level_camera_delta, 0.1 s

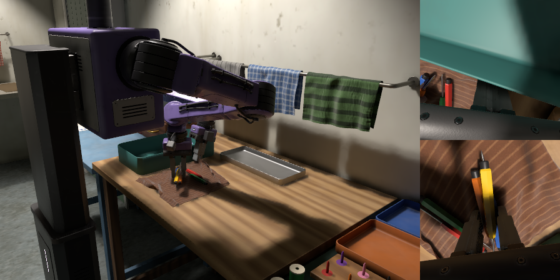R -113 506 1151, 0 100 0, -100 0 -5, 25. L -53 512 1310, -24 95 -19, 76 30 58, 3. Base. Camera 536, 0 32 95, 100 1 0

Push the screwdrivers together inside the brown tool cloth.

R502498500500488500497 L500500500500500500501 B500500500
